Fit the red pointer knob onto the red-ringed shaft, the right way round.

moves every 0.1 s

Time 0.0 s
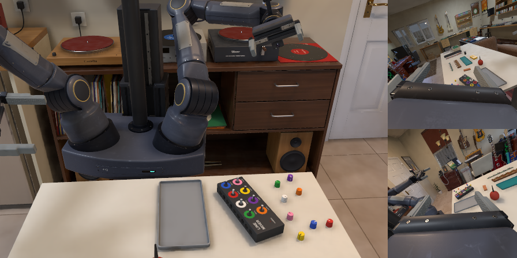C531 R425588402599507513509539408110e362555466 L552571471489507401409539513110e490570566

L500500500500500500490
L502505495502501499500
L505512486506502498480
L509520476510504497500
L512525468514506496479
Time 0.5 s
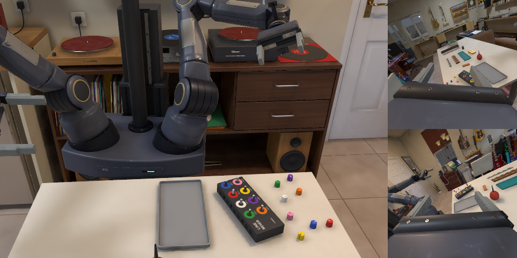C531 R425588402599507513509539408110e362555466 L555577464485518403411540522083e496565563

L514529464516506496500
R500499501 L514531463516506495490
R500499501 L514532462516506495500
L515531464516506495490
L515531463516506495500
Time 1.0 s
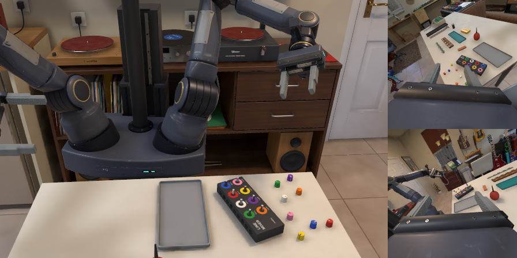C531 R425588401599507513509539408110e362555466 L563594443476548416419537544059e517550544

L514530464516506495489
L515531464517506495500
L515531463517506495490
L515531463516506494500
L515530465516506494493
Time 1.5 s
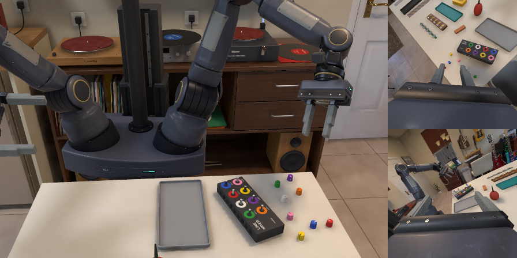C531 R425588401599507513509539408110e362555466 L571611423473574438428528564032e529541509

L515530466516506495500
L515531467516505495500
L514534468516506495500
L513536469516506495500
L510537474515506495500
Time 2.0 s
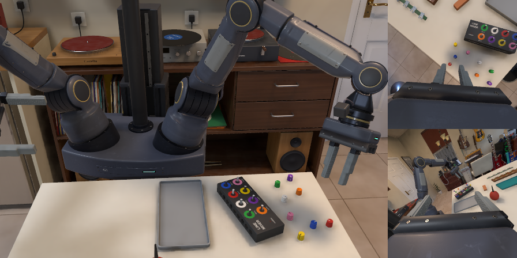C531 R425588401599507513509539408110e362555466 L579629405474591467439511578031e533547469

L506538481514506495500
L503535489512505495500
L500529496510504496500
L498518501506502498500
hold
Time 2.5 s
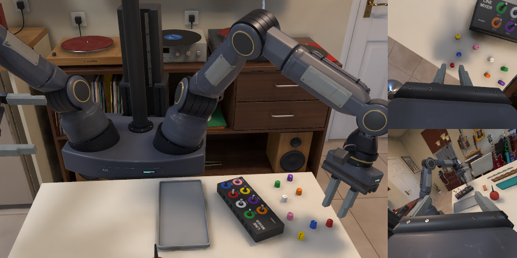C531 R425588401599507513509539408110e362555467 L580645401478597486445499583031e534558452

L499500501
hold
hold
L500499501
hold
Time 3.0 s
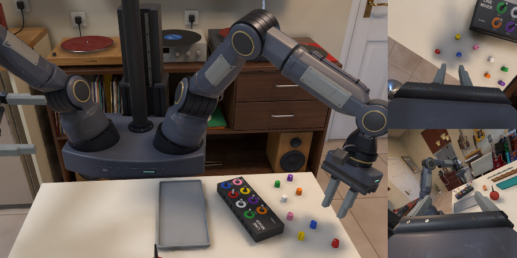C531 R425588401599507513509539408110e362555467 L580645400478597486445500583031e534558452

L500498502
hold
hold
L499499500500500500495
L499499493
L499498485
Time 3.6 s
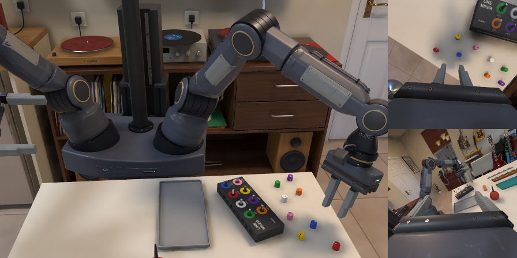C531 R425588401599507513509539408110e362555466 L580644399478597486445500583031e534558451

L498498478500500499500
L498499473
L497505472
L497512475
L496517484
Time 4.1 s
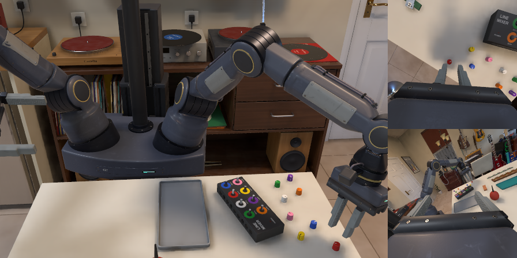C531 R425588401599507513509539408110e362555467 L579647386479597486445500583026e535566443

L497519493
L498517499
L499512501
L499506501
hold
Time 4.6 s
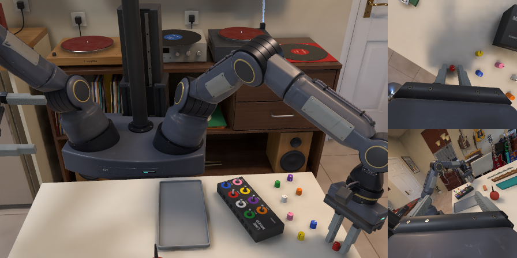C531 R425588401599507513509539408110e362555467 L578654384479597486445500583026e535569440

hold
hold
L499499501500500500474
hold
hold
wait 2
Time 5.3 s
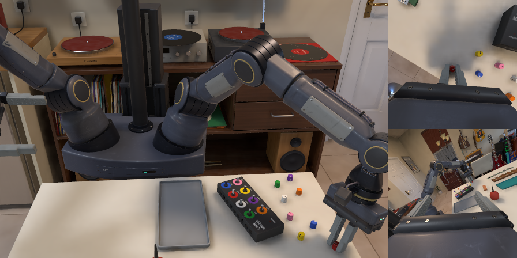C531 R425588401599507513509539408110e362555467 L578655384479597486445500583013e535569440

hold
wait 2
L500486500500498500500e496497500
L499473501500496500500e493491504
L496465504499490500500
L490466507500485500500
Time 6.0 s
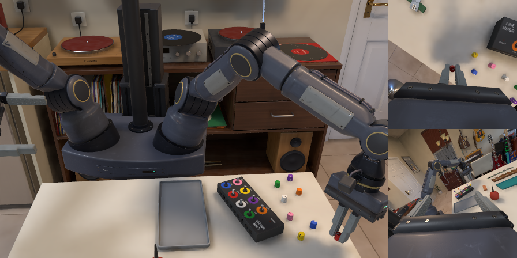C531 R425588401599507513509539408110e362555467 L577647384480597485441500581013e533565443

L481473513500482500500
L473484519500481500500
L469493522500481500500
L468497523501482500500
L468499524501481500500
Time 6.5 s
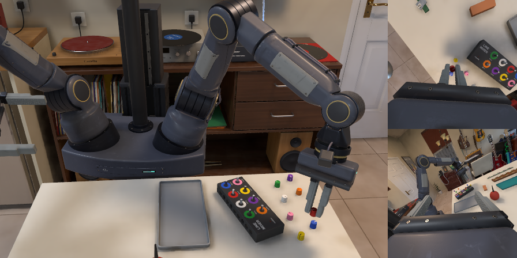C531 R425588401599507513510539408110e362555466 L565638392486597478417501556013e521549457

L468500524500481500500
L468500524500482500500
L469499523501482500500e481486529
L468499523501481500500e479488528
L467499523500481500500e478489529
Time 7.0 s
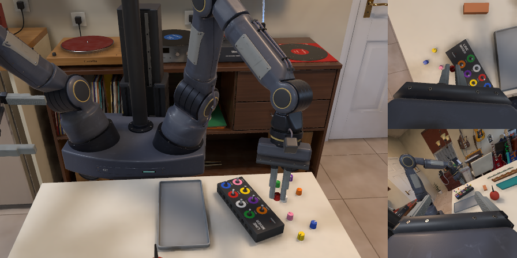C531 R425588401599507513510539408110e362555466 L546638405495597475402500520013e510540474

L468499523500482500500e474491526
L468500523500482501500
L468501523500482500500
L469503523501482500500
L475505519500484500500
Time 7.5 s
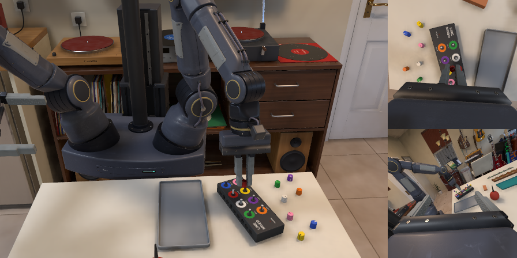C531 R425588401599507513510539408110e362555466 L529639417504597474401500486013e492537486

L482507514500488500500
L491505508e481504500
hold
L500500501500500501500
hold
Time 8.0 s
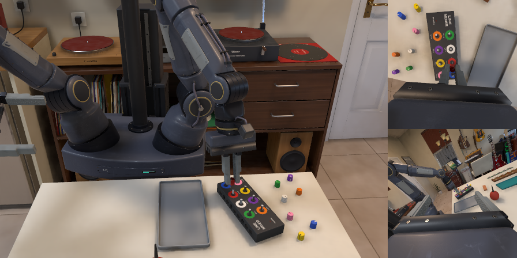C531 R425588401599507513509539408110e362555466 L524641421507597475403500475013e483538487

L501500500500499500500
L502500496500497500500
L503502493500495500500e492504485
L503504494e491504485
L502505497e495503489
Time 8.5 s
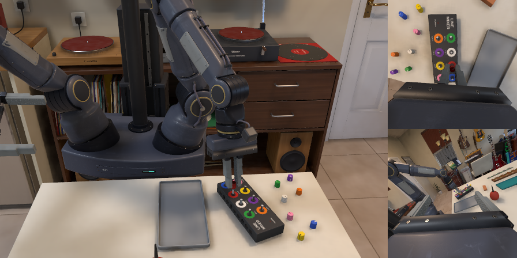C531 R425588401599507513509539408110e362555466 L525642419508597476405500470013e481540483

L501504500e499502494
L500503501
L500502501
L501503501
hold
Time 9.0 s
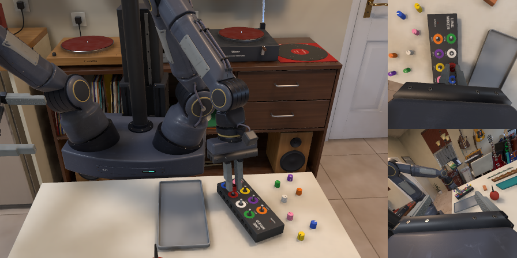C531 R425588401599507513509539408110e362555466 L525644418508597475405500470013e481540481

L500501501
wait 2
L500502501
L500504501
L500505501
L500505501
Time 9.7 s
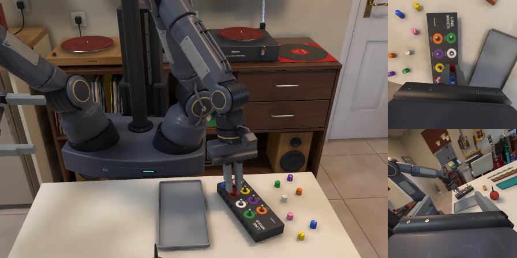C531 R425588401599507513509539408110e362555466 L525645418508597475405500470013e481540480

L500506501
L500507501
L500508501
L500508501
hold
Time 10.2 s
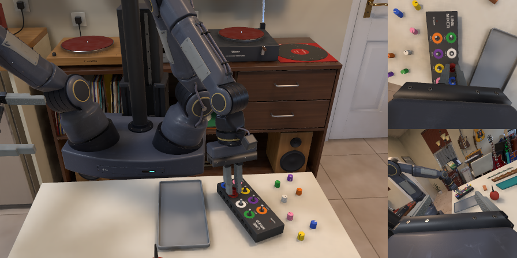C531 R425588402599507513509539408110e362555466 L525646418508597475405500470013e482540479

hold
L500504501
L500502501
L500500501
L500499501
L500498501
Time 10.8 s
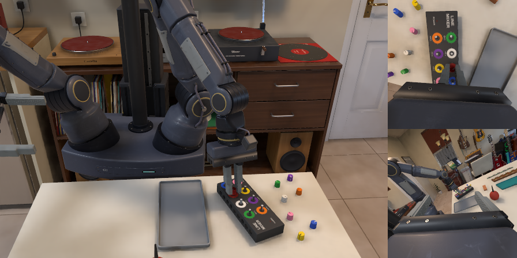C531 R425588401599507513509539408110e362555466 L525646418508597476405500470013e481540479

hold
hold
L500499501500500500514
hold
hold
L501498501
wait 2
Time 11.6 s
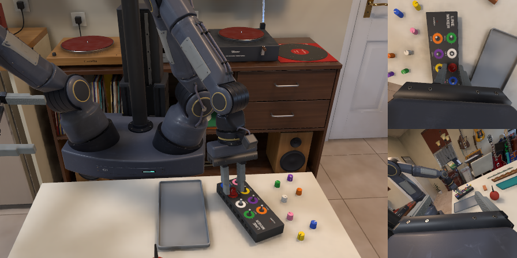C531 R425588401599507513509539408110e362555466 L525646418508597476405500470027e481540480

L500495501
L500486502
L500475503
L499466504
L499461504
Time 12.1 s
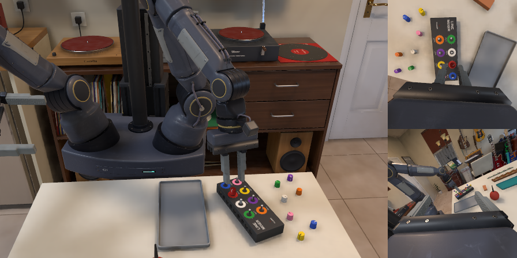C531 R425588401599507513510539408110e362555466 L525636419508597476405500470027e477540486

L500458504e489501520
L500461504e492501516
L500467503e494501511
L500479502
L501491502
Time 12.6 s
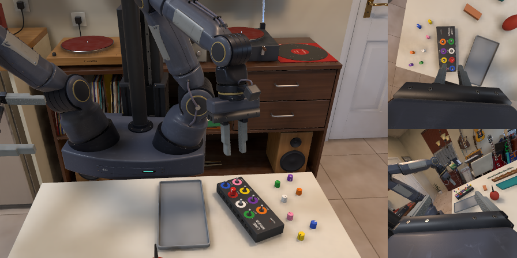C531 R425588401599507513509539408110e362555466 L524618420508597475405500470027e472541494

L501498501
hold
hold
hold
hold
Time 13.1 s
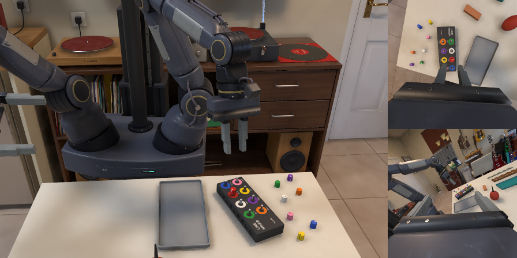C531 R425588401599507513509539408110e362555466 L524617420508597476405500470027e472541494

L501500501
hold
hold
hold
hold
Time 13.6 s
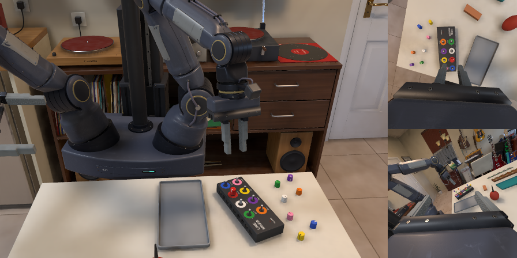C531 R425588401599507513509539408110e362555466 L524618420508597476405500470027e472541494

done
